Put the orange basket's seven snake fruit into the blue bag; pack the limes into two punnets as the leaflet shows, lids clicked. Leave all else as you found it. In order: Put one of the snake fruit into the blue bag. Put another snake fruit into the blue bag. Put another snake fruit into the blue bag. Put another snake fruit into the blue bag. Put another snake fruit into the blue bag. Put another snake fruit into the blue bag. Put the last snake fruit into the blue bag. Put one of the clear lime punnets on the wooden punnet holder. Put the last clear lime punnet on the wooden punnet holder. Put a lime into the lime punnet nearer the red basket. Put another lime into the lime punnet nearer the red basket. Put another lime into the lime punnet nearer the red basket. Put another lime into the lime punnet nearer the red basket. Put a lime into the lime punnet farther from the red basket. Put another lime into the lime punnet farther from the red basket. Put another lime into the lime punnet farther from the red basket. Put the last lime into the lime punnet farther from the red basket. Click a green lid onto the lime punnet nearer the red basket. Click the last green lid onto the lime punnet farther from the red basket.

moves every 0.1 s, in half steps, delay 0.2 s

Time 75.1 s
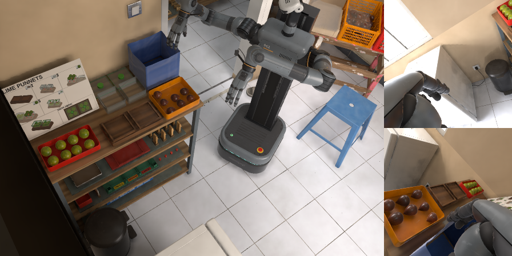C555 R510865654500600501448501415096t517487622i529606624m506607625r482607621e556878725 L579850551500600500551500586096t517513622i529394623m506393625r482393621e678818552

hold
R500498500 L500498500
R500490500e500490500 L500490500e500490500
R500480500e500480500 L500480500e500480500
R502472500e502472500 L502472500e500472500
R502464500e502466500 L502464500e500464500
R502456500e500458500 L500456500e500458500
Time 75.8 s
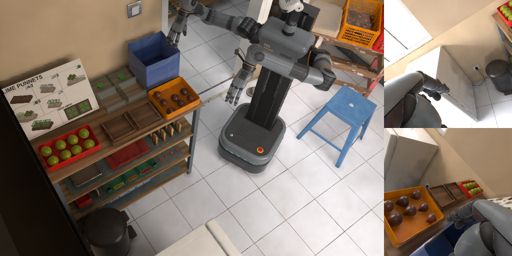C555 R510861654500600501448501415096t517487622i529606624m506607625r482607621e555874725 L579847551500600500551500586096t517513622i529394623m506393625r482393621e678814552

R500450500e498452500 L500450500e500454502
R500448500e496452498 L500448500e500454502
R500452500e498456498 L502452500e500456502
R500456500e500458500 L500456502e500458500
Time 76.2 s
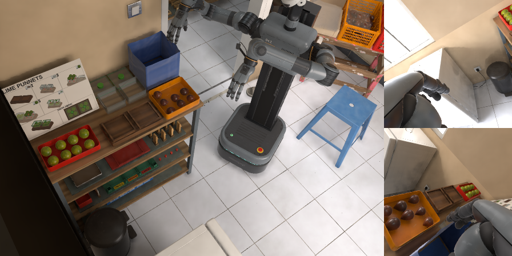C555 R510851654500600501448501415096t517487622i529606624m506607625r482607621e555863725 L579837551500600500551500586096t517513622i529394623m506393625r482393621e677805552

R500458500e502458502 L500458500e500458500
R500460500e500458500 L500460500e500458500
R500460500e500460500 L500460500e500460500
R500460500e500460500 L500460500e500460500
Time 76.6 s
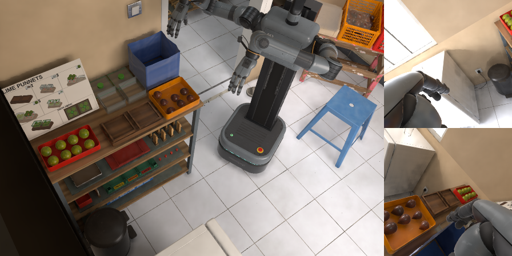C555 R510841654500600501448501415096t517487622i529606624m506607625r482607621e555854725 L579827551500600500551500586096t517513622i529394623m506393625r482393621e677795552

R502460500e500460500 L502460500e500460500
R502462500e502462500 L502462500e500462500
R500460500e500460500 L500460500e500460500
R500460500e500460500 L500460500e500460500
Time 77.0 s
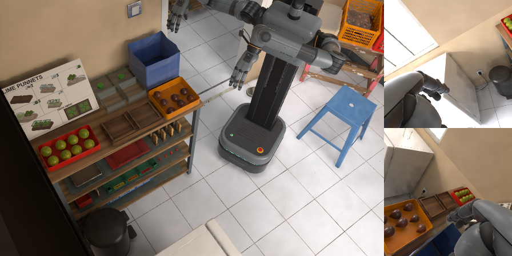C555 R510833654500600501448501415096t517487622i529606624m506607625r482607621e555845725 L579818551500600500551500586096t517513622i529394623m506393625r482393621e678786552

R500458500e500460500 L500458500e500460500
R500462500e500462500 L500462500e500460500
R500460500e500460500 L500462500e500460500
R502460500e500460500 L502460500e500460500
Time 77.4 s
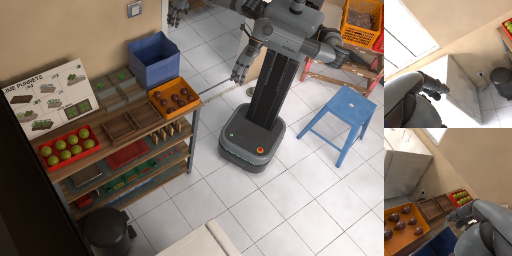C555 R510824654500600501448501415096t517487622i529606624m506607625r482607621e555836725 L579809551500600500551500586096t517513622i529394623m506393625r482393621e677777552

R502460500e500460500 L502460500e500460500
R500462500e502462500 L500462502e500462500
R500458500e500460500 L500458502e500460500
R500460500e500460500 L500460500e500460500
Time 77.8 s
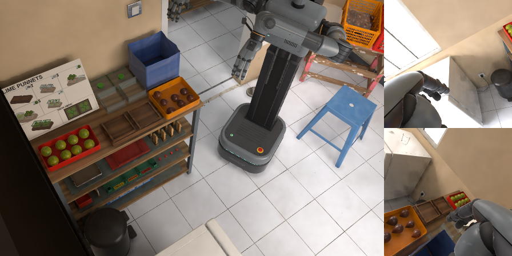C555 R510815654500600501448501415096t517487622i529606624m506607625r482607621e555827725 L579800551500600500551500586096t517513622i529394623m506393625r482393621e677769552

R500460500e500460500 L500460498e500460500
R500462500e500460500 L500460500e500460500
R502464500e502464502 L502464500e500462498
R502472500e506468502 L502472500e502464496
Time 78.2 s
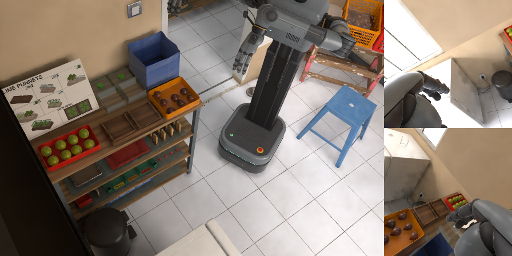C555 R510806654500600501448501415096t517487622i529606624m506607625r482607621e555819725 L579792551500600500551500586096t517513622i529394623m506393625r482393621e677760552

R500482500e504478502 L500482500e502476498
hold
hold
R500498500
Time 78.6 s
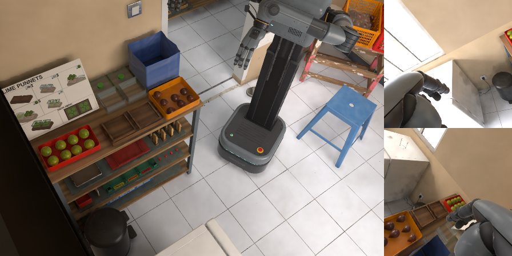C555 R510801654500600501448501415096t517487622i529606623m506607625r482607621e556814725 L580786551500600500551500586096t517513622i529394623m506393625r482393621e678755552

hold
L502498500
hold
R502500498
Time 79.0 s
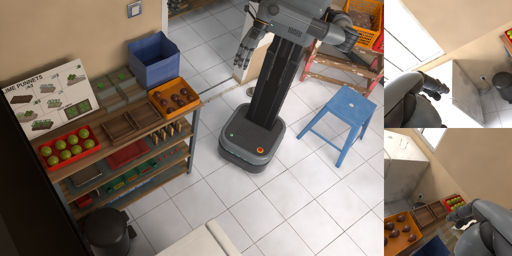C555 R510801654500600501448501415096t517487622i529606623m506607625r482607621e555814725 L579786551500600500551500586096t517513622i529394623m506393625r482393621e678755552

R500502492498496502500
R499506480494488504500
R501508468490482506500e502510498
R505510458486478506500e504512498
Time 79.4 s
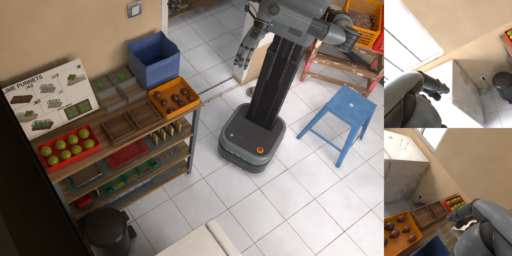C555 R510801653499600500450499413096t517487622i529606623m506607625r482607621e555815724 L580786551500600500551500586096t517513622i529394623m506393625r482393621e678755552

R509514446482474508500e506518496
R512514434476470513500e506524494
R516512426470468515500e508528492
R520510419464468515500e510534490
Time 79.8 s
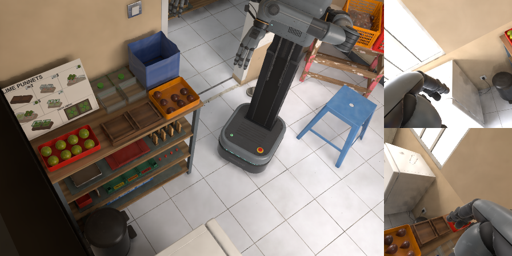C555 R511804642494599488467486406096t517487622i529606623m506607625r482607621e556818723 L579786551500600500551500586096t517513622i529394623m506393625r482393621e678755552

R524506413458468515500e510534486
R528498409454470515500e510536484
R530492409448474515500e512538482
R530486411444482513500e513542480
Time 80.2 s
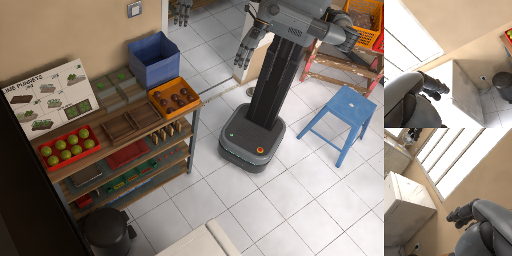C555 R515805623489591459494459409096t517487622i529606623m506607625r482607621e558825721 L579786551500600500551500586096t517513622i529394623m506393625r482393621e678754552

R526480415442490511500e515544478
R520478421444498509500e515544474
R514480428446508503500e517546472
R504486436450518497500e521546471
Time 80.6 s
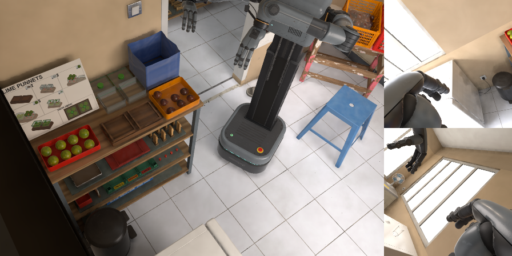C555 R521801602488566426509426433096t517487622i529606623m506607625r482607621e560833716 L579786551500600500551500586096t517513622i529394623m506393625r482393621e678754552

R497496444456526493500e523544469
R491512450466530487500e523544467
R489532454478534481500e525542465
R491552456489538478500e525538465
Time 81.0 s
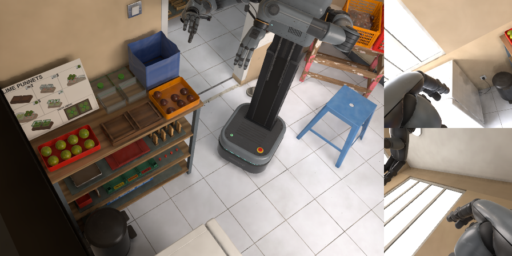C555 R521798588477537410499408462096t517487622i529606623m506607625r482607621e564842709 L579786551500600500551500586096t517513622i529394623m506393625r482393621e678755552

R497570458501536476500e525536465
R509590458513532472500e523532465
R525602459525526471500e523528467
R541608465533520473500e523524469
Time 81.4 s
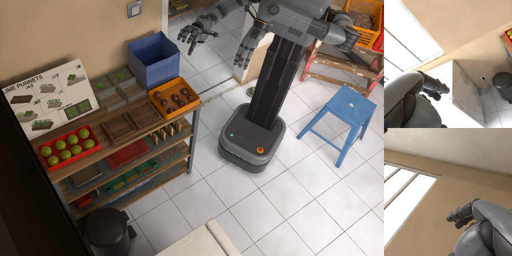C555 R519810579461539416474408470096t517487622i529606623m506607625r482607621e570850702 L579786551500600500551500586096t517513622i529394623m506393625r482393621e678755552

R557610471537512473500e521522471
R569604476541506477500e517518474
R578598480543500479500e515516474
R582588486542494481500e513514476
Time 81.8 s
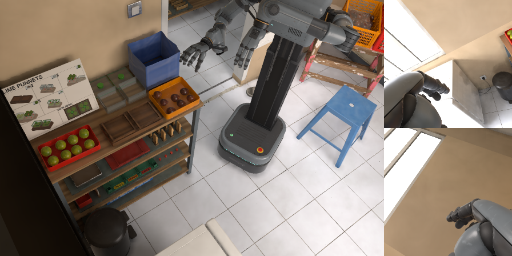C555 R529835572462565434452425454096t517487622i529606623m506607625r482607621e575855696 L579786551500600500551500586096t517513622i529394623m506393625r482393621e678755552

R580574494538490485500e511512480
R576564498536488487500e512508482
R568552502530488489500e510506484
R556538505524488493500e508506488
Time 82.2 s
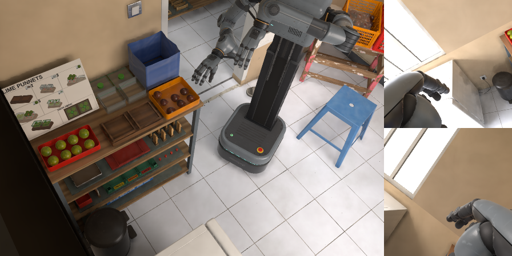C555 R548854570474586456447449432096t517487622i529606623m506607625r482607621e578858691 L579786551500600500551500586096t517513622i529394623m506393625r482393621e678755552

R544528505520490495500e506506490
R528516503512494496500e504502492
R512508502506496498500e502500496
R504502500e500500498
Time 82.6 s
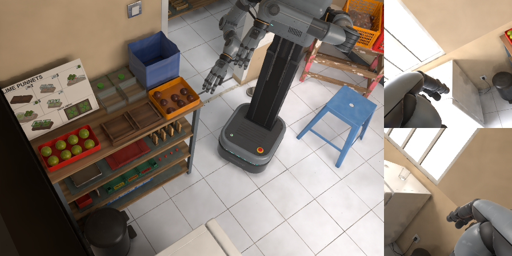C555 R559862571481593470451464421096t517487622i529606623m506607625r482607621e580859689 L580786551500600500551500586096t517513622i529394623m506393625r482393621e678755552

hold
hold
hold
L498502502502500502500
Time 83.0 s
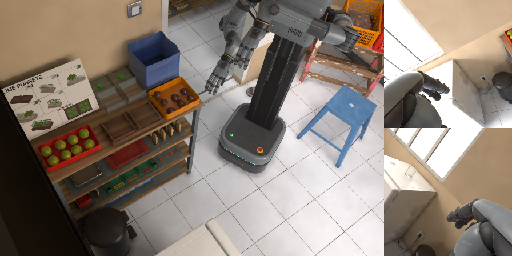C555 R560863571482594471451466420096t517487622i529606623m506607625r482607621e580859689 L579786551500600500551500586096t517513622i529394623m506393625r482393621e678755552

L494508510506500504500
L489516520514502510500
L483526532524502513500
L477530543534500519500e506530486
L473532555545498523500e508536484
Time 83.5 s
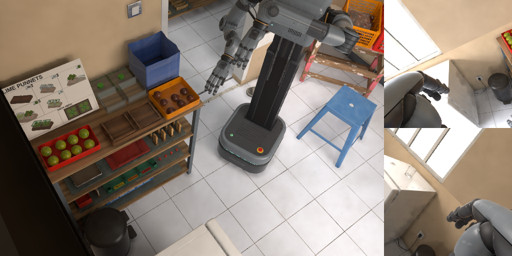C555 R560863571482594471451466420096t517487622i529606623m506607625r482607621e580859689 L577789555495600508552496585096t517513622i529394623m506393625r482393621e678758550

L474528565553496527500e510546482
L472520577565492530500e513558480
L474508581577488532500e515566480
L478492579587482532500e523574479
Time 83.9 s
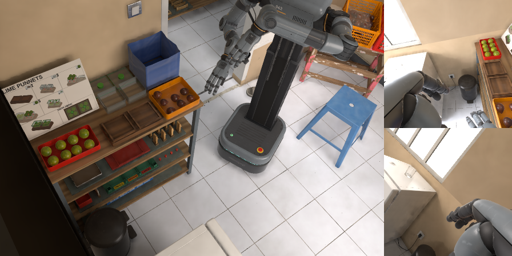C555 R560863571482594471451466420096t517487622i529606623m506607625r482607621e580859689 L571795569477588542553475581096t517513622i529394623m506393625r482393621e680768546

L482472568599476530500e524580483
L487454552609472525500e532588485
L495438526619468523500e532596493
L502428494629464519500e540600499
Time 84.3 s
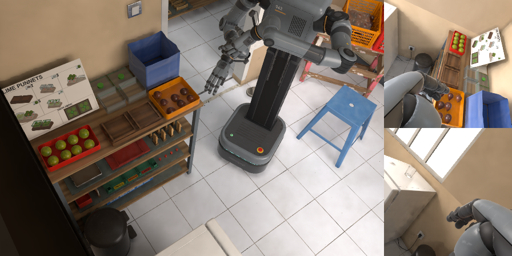C555 R560863571482594471451466420096t517487622i529606623m506607625r482607621e580859689 L565790586452536580551438559096t517513622i529394623m506393625r482393621e685785543

L509428458636462513500e548596505
L518438418642462508500e552596513
L529458383648462506500
L540490355652460504500
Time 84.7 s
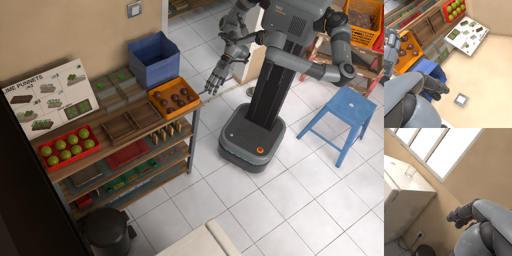C555 R560863571482594471451466420096t517487622i529606623m506607625r482607621e580859689 L565772581431455557552415497096t517513622i529394623m506393625r482393621e694805543

L552528339654460502500
L562568336652462502500
L574606342650462504500
L587638360646458504500
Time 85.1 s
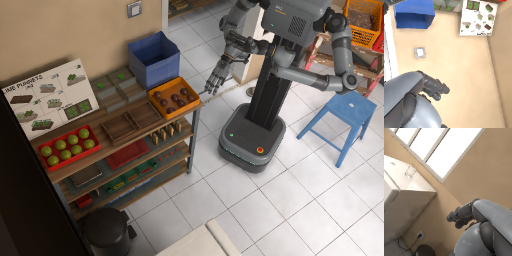C555 R560863571482594471451466420096t517487622i529606623m506607625r482607621e580859689 L574773546428440465565460436096t517513622i529394623m506393625r482393621e708824551

L597662386642456504500
L606668413634454507500
L610654435622450509500
L613634451610444511500
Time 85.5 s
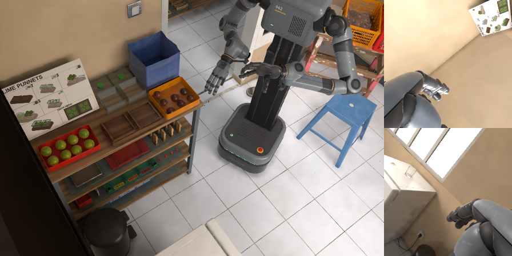C555 R560863571482594471451466420096t517487622i529606623m506607625r482607621e580859689 L595806516450510414584529455096t517513622i529394623m506393625r482393621e722837564

L611616467596444512500e531534557
L606604485584446512500e529524551
L602596499576448510500e527522549
L594584512568452506500e523518545
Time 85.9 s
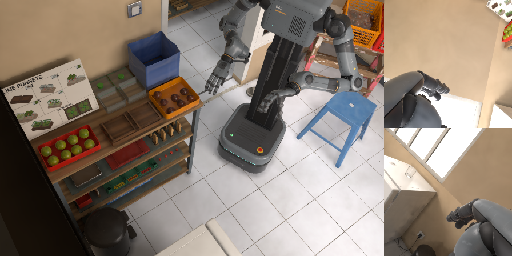C555 R560863571482594471451466420096t517487622i529606623m506607625r482607621e580859689 L620837508478571433585548523096t517513622i529394623m506393625r482393621e730845577

L582572518558458505500e519514540
L571560522548462503500e517510534
L559548523538468501500e513508528
L546536519530476499500e511506522
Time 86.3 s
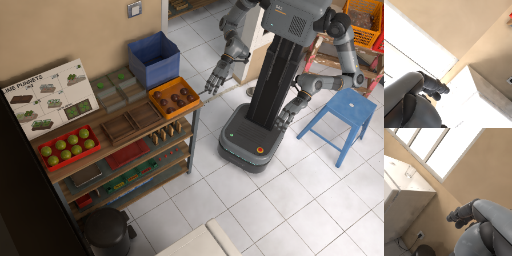C555 R560863571482594471451466420096t517487622i529606623m506607625r482607621e580859689 L640855512490594469566530569096t517513622i529394623m506393625r482393621e734848586

L532524515522482499500e506502514
L518512508512490500500
L506506504504496500500
hold
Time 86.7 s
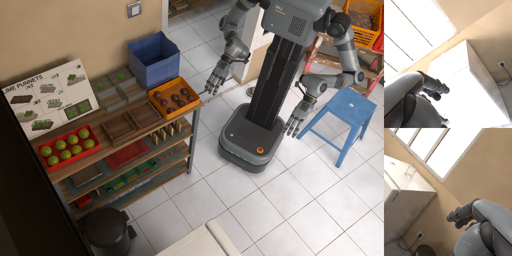C555 R560862571482594471451466420096t517487622i529606623m506607625r482607621e580859689 L649862516492599487552515584096t517513622i529394623m506393625r482393621e736849590

hold
L500498500
B504500504
B511500513
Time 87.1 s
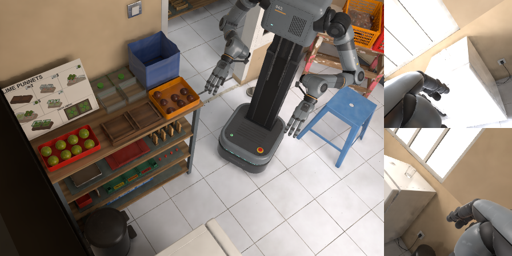C555 R560863571482594471451466420096t517487622i529606623m506607625r482607621e580859689 L650863517492599488551514585096t517513622i529394623m506393625r482393621e736849591

B521500524
L500504492 B530501535
R498504490 B539502545
R500504490 B547502552
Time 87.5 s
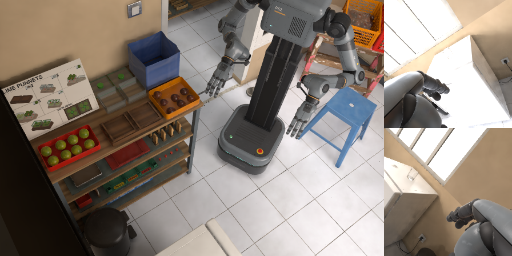C555 R562862562483594469455465418096t517487622i529606623m506607625r482607621e574859676 L654862512493599487547515587096t517513622i529394623m506393625r482393621e737849588

B554503557
L502502498 B559503564
R502500496 B562504570
B565505572
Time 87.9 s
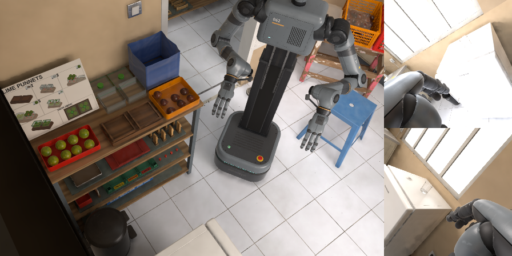C555 R570863527489594467470466411096t517487622i529606623m506607625r482607621e563859639 L669862493495599486532514594096t517513622i529394623m506393625r482393621e738849582

B568505575
B568505573
B566505571
B564504569
